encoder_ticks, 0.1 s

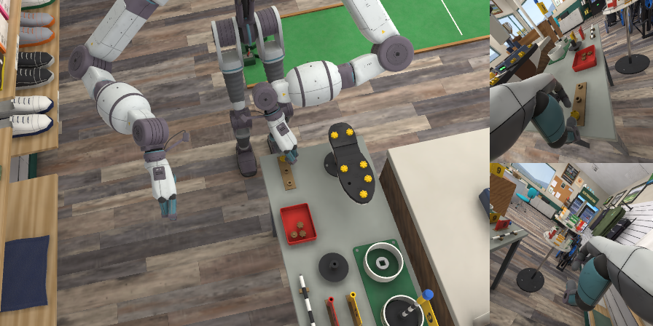R joints 16 53 -9 118 19 -56 39, 664 -415 992, 37 -7 -93, 93 -7 37, 13, tips 24 35 134, 26 82 136, 9 54 93. L joints 60 28 -96 118 9 -104 114, 469 -9 794, 4 1 -100, -92 -40 -4, 13, tips 24 -34 133, 26 -82 136, 9 -54 93. Torso joints 548. Base. Camera 1260 -233 2255, -48 5 -88, 25 97 -8
2225,2650,1949,3391,2267,1413,2494,13,24,35,134,26,82,136,9,54,93,2727,2361,959,3387,2155,868,3345,13,24,-34,133,26,-82,136,9,-54,93,548,0,0,2048

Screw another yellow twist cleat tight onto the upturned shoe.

2225,2650,1949,3391,2267,1413,2494,13,24,35,134,25,81,136,9,54,92,2723,2359,958,3375,2152,877,3344,13,24,-34,133,26,-82,136,9,-54,93,548,0,0,2048
